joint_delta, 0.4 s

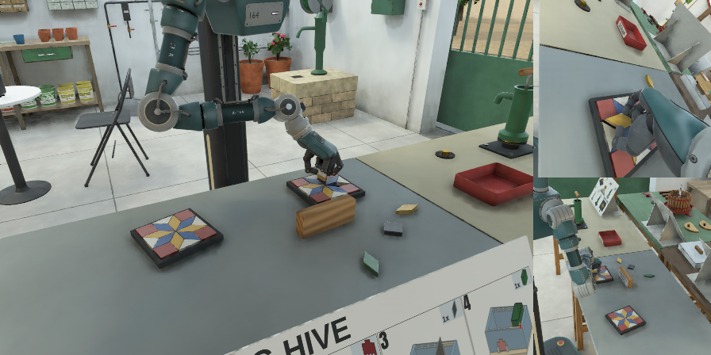R joints 3 30 -57 115 -3 -59 36, 333 19 830, 0 0 -100, 87 50 0, 13, tips 17 27 107, 18 65 108, 6 45 63, -10 42 56, -22 42 51. Torso joints 843. Base. Camera 956 -732 1312, -68 59 -45, 67 75 -3

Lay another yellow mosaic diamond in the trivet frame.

R499498502494501504502487t500504498i501494498m500500500r500499501l500500500
